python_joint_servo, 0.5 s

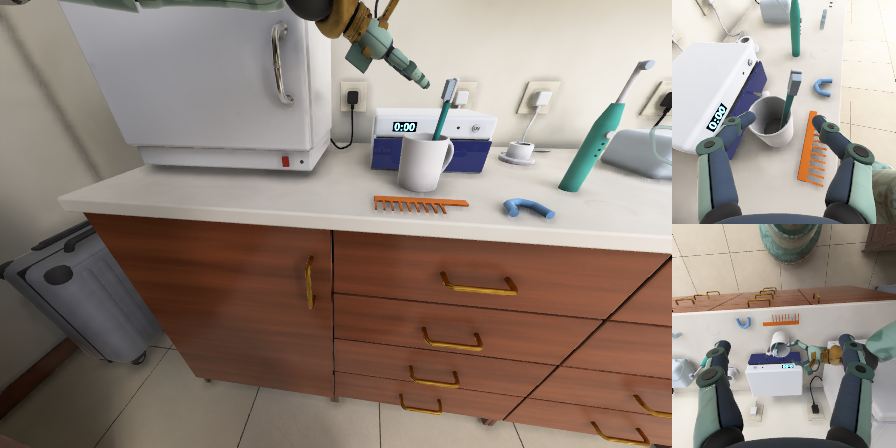R joints 152 25 -111 87 139 -100 -34, 352 -67 1188, 0 0 -100, 0 100 0, 83, tips 0 -50 96, 0 49 97. L joints 90 27 -84 81 108 -38 50, 521 -54 983, 29 -80 -53, -96 -23 -17, 45, tips 0 28 96, 0 -28 97. Torso joints 328. Camera 125 11 977, 84 11 -53, 13 -99 0
right.servo_j([2.649, 0.434, -1.941, 1.511, 2.423, -1.739, -0.590])
right.gripper.move(0.083)
right.move_thumb(0.000, -0.050, 0.096)
right.move_index(0.000, 0.049, 0.097)
left.servo_j([1.565, 0.479, -1.464, 1.417, 1.885, -0.659, 0.868])
left.gripper.move(0.045)
left.move_thumb(0.000, 0.028, 0.096)
left.move_index(0.000, -0.028, 0.097)
torso.move(0.328)

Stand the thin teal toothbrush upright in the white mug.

right.servo_j([2.648, 0.434, -1.941, 1.513, 2.422, -1.737, -0.590])
left.servo_j([1.614, 0.540, -1.479, 1.472, 1.929, -0.673, 0.874])
left.gripper.move(0.046)
left.move_thumb(0.000, 0.029, 0.096)
